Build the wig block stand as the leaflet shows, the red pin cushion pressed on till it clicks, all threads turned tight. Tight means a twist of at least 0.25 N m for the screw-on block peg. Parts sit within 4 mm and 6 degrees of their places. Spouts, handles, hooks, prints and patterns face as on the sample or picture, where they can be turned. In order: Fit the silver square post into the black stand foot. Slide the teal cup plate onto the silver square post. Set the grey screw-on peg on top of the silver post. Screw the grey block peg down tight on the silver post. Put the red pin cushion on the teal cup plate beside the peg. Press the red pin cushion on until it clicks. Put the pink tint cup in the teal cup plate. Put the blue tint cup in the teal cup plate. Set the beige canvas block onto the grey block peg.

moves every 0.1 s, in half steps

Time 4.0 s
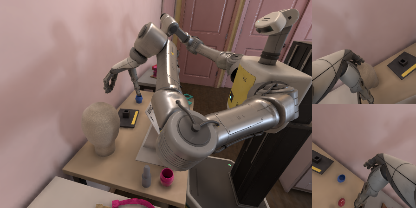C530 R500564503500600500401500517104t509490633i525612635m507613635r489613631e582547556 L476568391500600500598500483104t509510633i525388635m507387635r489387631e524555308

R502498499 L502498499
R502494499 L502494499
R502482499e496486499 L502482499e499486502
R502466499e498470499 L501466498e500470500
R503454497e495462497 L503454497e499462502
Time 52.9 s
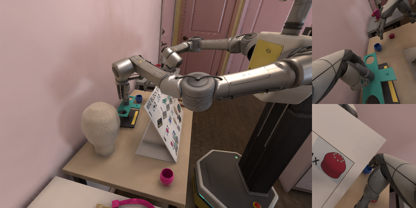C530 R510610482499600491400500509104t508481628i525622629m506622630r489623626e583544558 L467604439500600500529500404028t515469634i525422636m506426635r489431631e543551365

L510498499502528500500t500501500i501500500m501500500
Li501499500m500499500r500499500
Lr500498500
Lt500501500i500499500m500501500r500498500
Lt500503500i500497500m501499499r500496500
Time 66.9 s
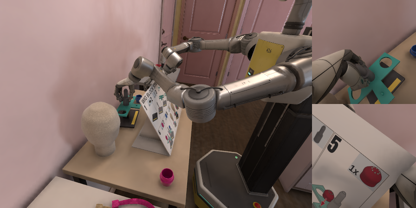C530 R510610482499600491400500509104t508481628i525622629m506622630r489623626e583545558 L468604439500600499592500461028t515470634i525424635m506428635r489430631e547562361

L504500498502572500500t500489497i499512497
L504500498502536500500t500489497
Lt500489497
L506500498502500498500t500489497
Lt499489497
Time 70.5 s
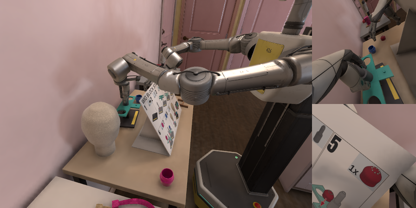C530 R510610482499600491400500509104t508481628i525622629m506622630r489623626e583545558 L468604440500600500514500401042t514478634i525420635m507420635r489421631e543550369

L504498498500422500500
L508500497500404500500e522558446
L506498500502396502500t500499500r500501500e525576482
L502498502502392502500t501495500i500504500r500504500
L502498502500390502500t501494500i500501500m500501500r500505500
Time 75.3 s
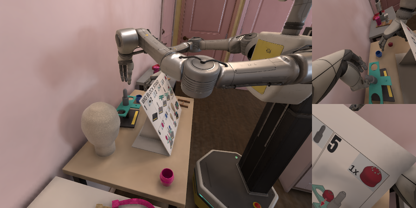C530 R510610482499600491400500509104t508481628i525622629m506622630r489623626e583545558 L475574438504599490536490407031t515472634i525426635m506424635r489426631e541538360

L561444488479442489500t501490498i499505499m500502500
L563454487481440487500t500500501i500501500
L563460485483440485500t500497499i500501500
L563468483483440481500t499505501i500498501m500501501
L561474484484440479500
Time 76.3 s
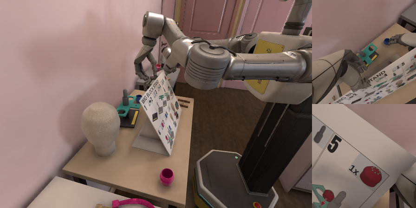C530 R510610482499600491400500509104t508481628i525622629m506622630r489623626e583545558 L502566431543589488586455476030t515472634i525426635m506426635r489426631e542528353

hold
hold
hold
L508510497t500498500i500502500m500502500r500502500
L512522497t500495499m500501500r500505500
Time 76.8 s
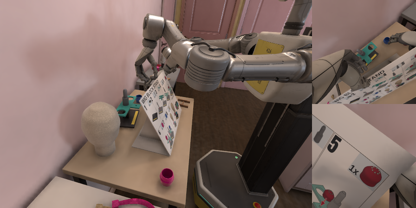C530 R510610482499600491400500509104t508481628i525622629m506622630r489623626e583545558 L503568431544589488586455477028t515471634i525427636m506427635r489427631e542529353

L518530497t500498500m500501500r500501500e503516490
L520534497t501496500i500504500m500504500r500503500e503518490
L520532497i500505500m500505500r500505500e502520494
L518526497t501496500i500505500m500505500
L510514497t500500499i500501500m500501500
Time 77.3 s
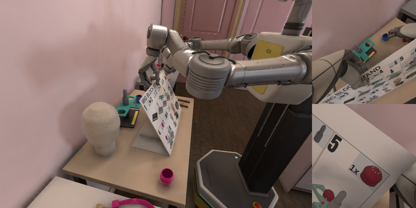C530 R510610482499600491400500509104t508481628i525622629m506622630r489623626e583546558 L507576431544589488586455477017t516466634i525433636m506433635r489434631e543534350

L504502500t500495499i500503499m500501500
Lt500500501i500502500m500501500r500501500
Lt500498501i500504500m500505500r500502500
Lt500497500i500504500m500505500r500505500
Lt501495500i500505500m500505500r500505500
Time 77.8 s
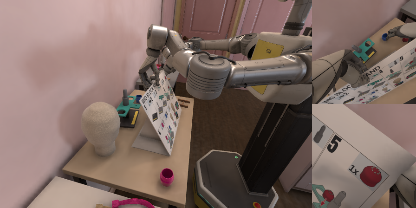C530 R510610482499600491400500509104t508481628i525622629m506622630r489623626e583545558 L507576431544589488586455477009t516463634i525438635m506437635r489438632e543534350

Lt501495500i500505500m500505500r500505500
Lt501496500i500505500m500505500r500505500
Lt500499500i500505500m500505500r500505500
Lt500497499i500501499m500500499r500505500
Lt501493498i499502499m500500499r500502499
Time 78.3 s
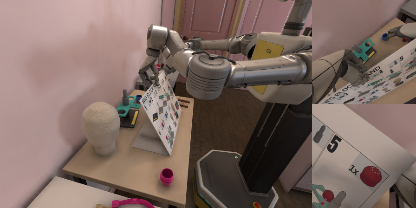C530 R510610482499600491400500509104t508481628i525622629m506622630r489623626e583545558 L507576431544589488586455477001t517460635i525443636m506443635r489444632e543534350

L504498498t501488496i499503498m500501499r500503499
L505498490t501488496i499504498m500502499
L507498479500498500500t501489496i499505498m500503499r500504498
L510498471t501490497
L514500467502498500500t501490497i499506498
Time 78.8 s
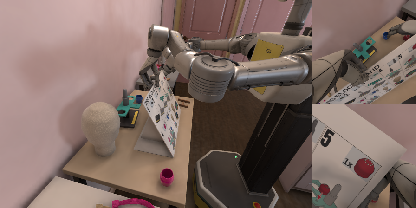C530 R510610482499600491400500509104t508481628i525622629m506622630r489623626e583545558 L508576427544589489586455477000t517458634i524443635m507443635r488444632e544534346

L514500465500498500500t501490497r500503499
L514498465500498500500t501490497r500502499
L512498465t500490497
L512498467500498498500t500490497
L514498467t500490497
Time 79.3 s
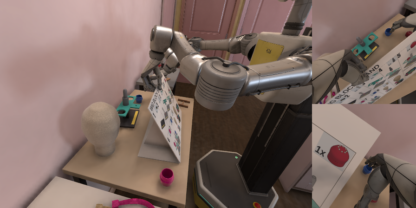C530 R510610482499600491400500509104t508481628i525622629m506622630r489623626e583545558 L511576418545589490586454479000t517458634i525443635m507443635r488444631e547535337

L514500467500498500500t500490497
L512500469t500490497
L508498475t500490497
L505498486t500490497
Lt500490497r500501500
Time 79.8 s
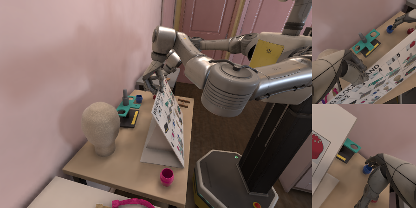C530 R510610482499600491400500509104t508481628i525622629m506622630r489623626e583545558 L513576412544589491587455480000t517458634i525443635m507443635r488445631e550535331

Lt500490497
Lt500490496
Lt500490496r500502499
Lt500490497
L502500502t500490497
Lt500490497r500501500
Lt500489496
Lt500489496
Lt500489496
Lt500489497r501502499
R502494500t500503502i499495503m500496502r499495502 Lt500495499i499503499m500501500r500501500
R502484502t501507504i499492505m500492504r499492504 Lt500499500i500500501m500500501r499500500
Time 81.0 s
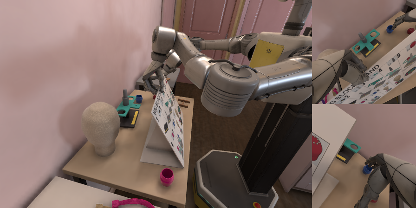C530 R510609482499600491400500509104t508482629i525620631m506620631r489620627e583545558 L513576412544589490587454480000t517459635i524443635m507443635r488445632e550535331

R503480516502502500500t501510505i500489505m500490504r500490505 Lt500500499i500499500m500499500r499499500
R503484538504504500500t501511504i500489503m500489503r500489503 L502500500t500500499
R504498560506506500500t500501501i500488502m500489502r500489501 L500494500t500501499i500499499m500498499r500498500
R505520574506506500500t500501501i500493499m500491501r500490500 L494484500t500501500i500498500m500498500
R506538580506506498500t500503500i500495498m500491500r500490500 L484466503t499504500i500495500m500494500r500494500
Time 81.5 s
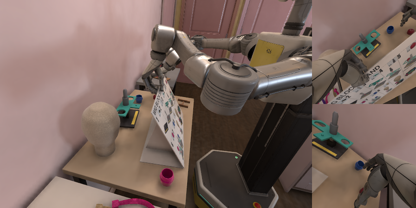C530 R511610496499600495401500513096t509490633i525601636m506603636r489602631e588542563 L512574412544589490587454479004t517461634i525441635m507441635r488443632e550534332

R506548578508506497500t501508501i500495499m500491500r500490500 L472446504t499507500i500491500m500491500r501491499
R505554566508506499500t501509500i500493500m500490500r500490500 L466440494t498510500i500489500m500488500r501485500
R503554548t502509500i500491500m500489500r500490500 L466444478t498511500i500488501m500488501r501486500
R502546530502502500500t502510500i500490500m500489500r500495500 L475460452t500501501i500499501m500499501r500497500
R503532512502502500500t502510500i500495500m500495500r500495500 L482480423t500501500i500499500m500499500r500499500
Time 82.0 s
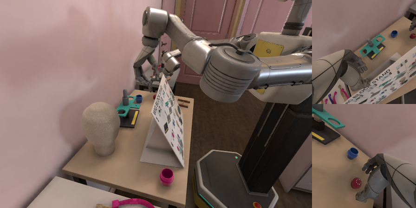C530 R511624511500600499401501517066t511506634i525589635m506587635r489589631e594546568 L503562406545589490587454480027t515471635i525429636m507429635r489428631e549527333

R502518500t502511500i500495500m500496500r500496500 L485494405t500503500i500497500m500497500r500497500e526492448
R502506498t502511500i500496500 L487498397t499508500i500491500m500492500r500492500e532490444
R502500500t500506500i500495500m500496500r500498500 L489498401t498510500i500489500m500490500r500490500e531496450
Rt500500501i500499500m500499500 L492500410t498511500i500489500m500489500r500489500e529502456
Rt500501500i500499500 L493498430t498511500i500490500m500489500r500489500
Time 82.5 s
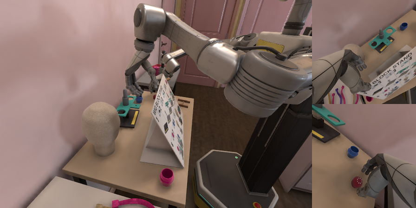C530 R511625510500600499401500517052t513515634i524584635m506583635r489585631e594547567 L500561381544589491587455479052t513483634i525415636m507416635r489415631e558525318

L497500454t498511500i500490500m500489500r500489500
L498500474498498500500t499507500i500493500
Rt500501500
Lt500501499
hold
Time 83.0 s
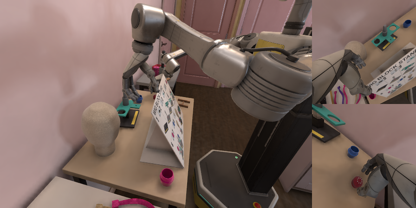C530 R511625510500600499401500517050t513518634i524584635m506584635r489585631e594547567 L499562376545589490587454480069t512492634i525407636m507407635r489406631e561525314

hold
hold
R502506500
R502516500
R502530498502500500500
R502536498t500502500i500498500m500498500r500498500
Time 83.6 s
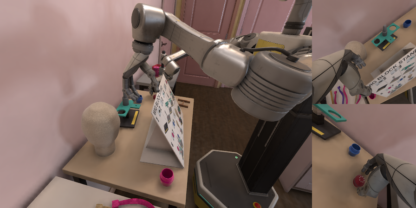C530 R511630510500600500401500517050t513518634i524583635m506584635r489585631e594549566 L499562376545589490587454481069t512492634i525407636m507407635r489406631e560525314

R502530500t501505500i500495500m500495500r500495500
R502520500t501508500r500492500
R502510500500502502500t501504500i500495500m500495500r500495500
Rt501503500i500495500m500495500r500495500
Rt501503500i500495500m500495500
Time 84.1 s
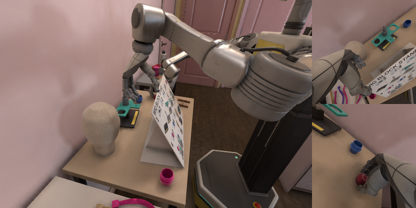C530 R511634510500600500402500518036t514524634i525576636m506576636r489576631e594552565 L499562376545589490587454480069t512492634i525407636m507407635r489406631e560525314

R502500500t500502500i500499500m500499500r500496500
Rt501509498i500497499m500499499r500496500
R502498500t501515496i500493498m500498498
R502486500t501516496i499491498m500496498
R500470498t501515497i499489498m500494499
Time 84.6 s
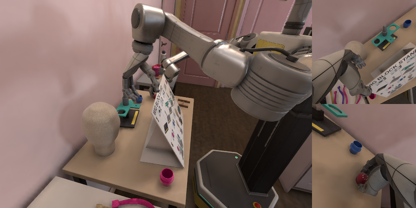C530 R511633510500600500402500518032t515527633i525576635m506576635r489571631e594552566 L499562376545589490587454481069t512492634i525407636m507407635r489406631e560525314

R498446494500504500500t501514497r500499500
R495426486500510500500t501514497
R488410475500516500500t501515497
R483404463500520500500t501515497
R476408452500524498500t501515496 L502498498
